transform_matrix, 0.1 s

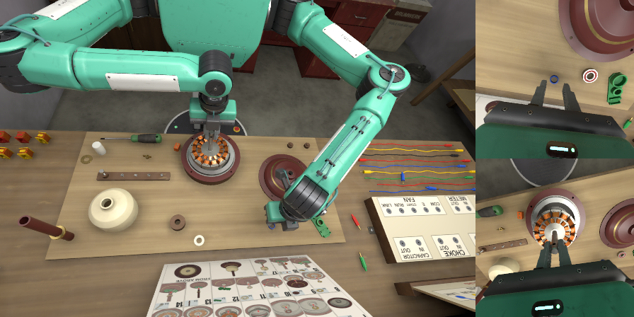R 480 -3 182, 1 0 -100, 0 100 0, 15. L 702 194 62, 0 -1 -100, -2 100 -1, 34. Base. Camera 848 -26 694, -49 16 -86, 6 99 15
right matrix: -1.000 0.003 0.007 0.480 0.003 1.000 0.002 -0.003 -0.007 0.002 -1.000 0.182; gripper: 0.015
left matrix: -1.000 -0.019 0.003 0.702 -0.019 1.000 -0.005 0.194 -0.003 -0.005 -1.000 0.062; gripper: 0.034
base: 0.000 0.000 0.000

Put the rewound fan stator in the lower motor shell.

right matrix: -1.000 0.002 0.005 0.468 0.002 1.000 0.001 0.004 -0.005 0.001 -1.000 0.172; gripper: 0.000
left matrix: -1.000 -0.020 0.008 0.704 -0.020 1.000 -0.002 0.195 -0.008 -0.002 -1.000 0.058
